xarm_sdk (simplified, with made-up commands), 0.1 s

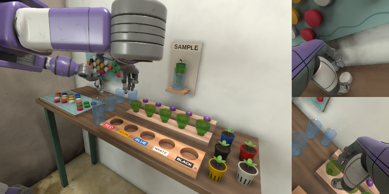R 409 -327 968, 0 -1 -100, 100 0 0, 32, tips 15 23 124, 23 71 126, 6 70 125, -10 40 66. L 694 30 832, 26 -7 -96, -94 -26 -23, 37, tips 15 -21 124, 24 -73 125, 6 -73 125, -10 -40 66. Base. Camera -195 -610 1189, 89 29 -36, 32 -95 4
right.set_servo_cartesian([409.0, -327.1, 967.6, 179.9, 0.4, 90.2])
right.set_gripper_position(284)
right.move_thumb(15.4, 23.3, 124.5)
right.move_index(23.3, 70.6, 125.6)
right.move_middle(6.3, 70.4, 125.2)
right.move_ring(-10.0, 39.9, 66.2)
left.set_servo_cartesian([694.3, 30.0, 832.1, -166.6, -7.4, -76.3])
left.set_gripper_position(332)
left.move_thumb(15.5, -20.7, 124.5)
left.move_index(23.9, -73.0, 125.3)
left.move_middle(6.0, -73.3, 125.4)
left.move_ring(-9.9, -40.4, 65.8)
base.move(0.0, 0.0, 0.0)

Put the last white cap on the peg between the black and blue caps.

right.set_servo_cartesian([408.7, -327.0, 967.2, 180.0, 0.3, 90.2])
right.set_gripper_position(286)
right.move_thumb(15.7, 23.1, 124.8)
right.move_index(23.3, 70.5, 125.7)
right.move_ring(-9.9, 39.9, 65.8)
left.set_servo_cartesian([695.2, 29.3, 831.6, -166.2, -8.0, -76.3])
left.set_gripper_position(334)
left.move_thumb(15.7, -20.7, 124.3)
left.move_index(23.8, -73.3, 125.2)
left.move_ring(-9.9, -40.4, 65.9)
base.move(0.0, -0.1, 0.0)
